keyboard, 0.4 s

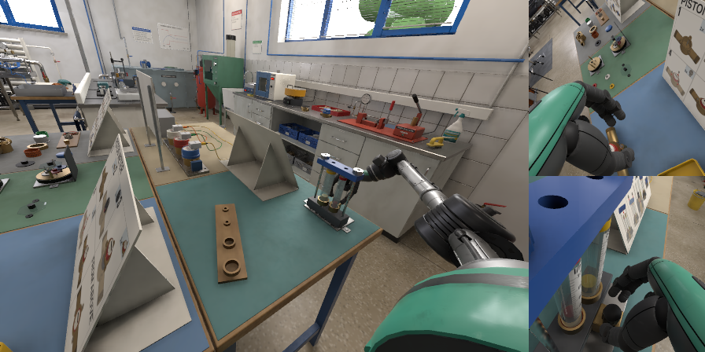R 304 393 608, -36 90 -23, -58 -2 82, 36, tips 15 21 124, 24 71 125, 6 73 125, -10 42 64, -22 40 56. L -426 111 154, 1 100 0, 58 0 -82, 37, tips 15 -21 124, 24 -73 126, 6 -73 125, -10 -40 66, -21 -39 59. Base. Head -36 21. Camera 458, 4 48 88, 100 -9 0

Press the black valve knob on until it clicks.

R> d1 r16 ring 0 0 1 little 0 0 1
